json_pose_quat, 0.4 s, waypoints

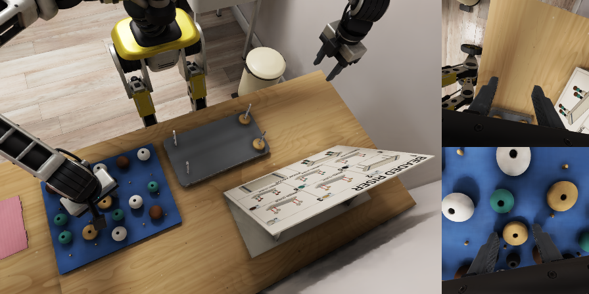R 452 -326 19, 0 0 -100, 33 -94 0, 51. L 377 370 175, 0 0 -100, 100 4 0, 53. Base. Camera 682 -173 740, -32 26 -91, 42 90 11
{"right": {"position": [0.452, -0.326, 0.019], "rotation": [0.001, -0.986, -0.167, 0.001], "gripper": 0.051}, "left": {"position": [0.377, 0.370, 0.175], "rotation": [0.000, -0.692, -0.722, 0.001], "gripper": 0.053}, "base": [0.000, 0.000, 0.000]}

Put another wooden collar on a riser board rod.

{"right": {"position": [0.452, -0.326, 0.014], "rotation": [0.001, -0.985, -0.172, 0.000]}, "left": {"rotation": [0.000, -0.694, -0.720, 0.001]}}
